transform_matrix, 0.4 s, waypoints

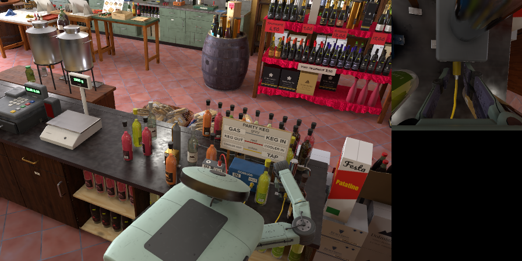R 780 -109 76, 31 -14 -94, 22 -95 21, 30. Base. Camera -575 -389 1306, 70 47 -54, 57 -82 3
matrix: 0.927 0.218 0.305 0.780 0.270 -0.952 -0.142 -0.109 0.260 0.214 -0.942 0.076; gripper: 0.030
base: 0.000 0.000 0.000

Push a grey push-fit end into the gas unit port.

matrix: 0.771 0.584 0.252 0.776 0.601 -0.799 0.016 -0.095 0.211 0.139 -0.968 0.154
